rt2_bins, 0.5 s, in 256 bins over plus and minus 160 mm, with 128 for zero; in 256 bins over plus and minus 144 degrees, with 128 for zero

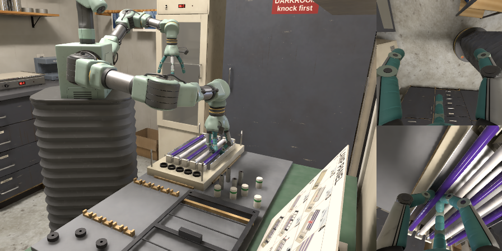R 538 -256 916, 4 -1 -100, -86 52 -4, 8, tips 0 -18 145, 2 7 145, -8 6 142. L 392 378 1141, 0 0 -100, 0 -100 0, 142, tips 0 82 147, 71 -41 147, -71 -41 147. Base. Camera 309 -1301 1359, 10 95 -30, 99 -10 2

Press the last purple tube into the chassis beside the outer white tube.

0 129 127 134 128 128 128 209 128 128 128 127 129 127 128 128 128 129 128 128 128 128 128 0 128 128 128 128 128 128 128 128 128 128 128 128
